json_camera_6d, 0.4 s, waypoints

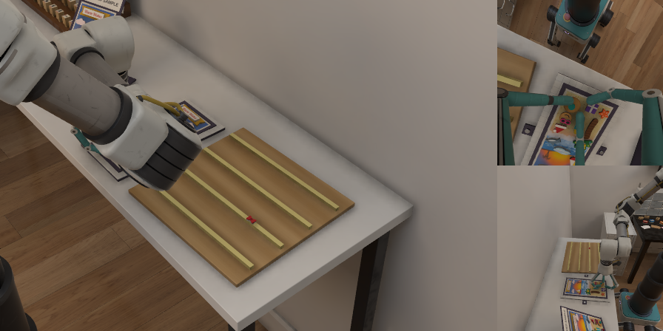R -270 -9 1440, -8 74 67, -56 -59 58, 26, tips 0 -19 168, 17 10 168, -17 9 168. Base. Camera 925, 0 -76 -65
{"arm": {"position": [-0.270, -0.009, 1.440], "rotation": [-0.824, 0.333, -0.458, -0.561, -0.590, 0.580], "gripper": 0.026, "thumb": [0.000, -0.019, 0.168], "index": [0.017, 0.010, 0.168], "middle": [-0.017, 0.009, 0.168]}, "base": [0.000, 0.000, 0.000]}

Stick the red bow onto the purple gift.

{"arm": {"position": [-0.269, -0.011, 1.443], "rotation": [-0.824, 0.333, -0.458, -0.561, -0.590, 0.580], "gripper": 0.027, "thumb": [0.000, -0.020, 0.168], "index": [0.016, 0.009, 0.168], "middle": [-0.017, 0.009, 0.168]}, "base": [0.000, 0.000, 0.000]}
